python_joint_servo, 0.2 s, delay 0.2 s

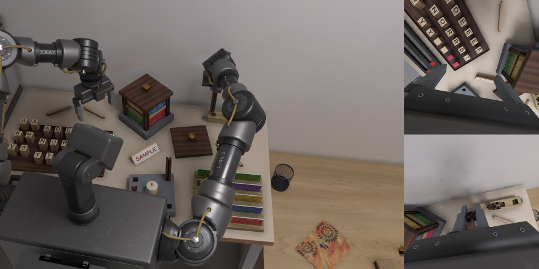R joints 110 15 -124 54 -52 14 -48, 794 -233 162, 50 6 -86, 10 -99 0, 17. L joints 133 12 -130 96 -57 39 -138, 541 150 200, 0 0 -100, 78 -62 0, 110. Torso joints 721. Base. Camera -410 -260 1266, 65 3 -76, 15 -98 10
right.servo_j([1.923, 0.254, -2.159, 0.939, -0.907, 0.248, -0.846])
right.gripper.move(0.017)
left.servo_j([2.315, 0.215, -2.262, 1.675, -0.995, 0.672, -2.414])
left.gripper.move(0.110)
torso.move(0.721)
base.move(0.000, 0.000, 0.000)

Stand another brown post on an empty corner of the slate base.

right.servo_j([2.038, 0.348, -2.062, 1.416, -1.001, 0.055, -0.599])
right.gripper.move(0.000)
left.servo_j([2.318, 0.216, -2.262, 1.674, -0.996, 0.676, -2.417])
torso.move(0.719)
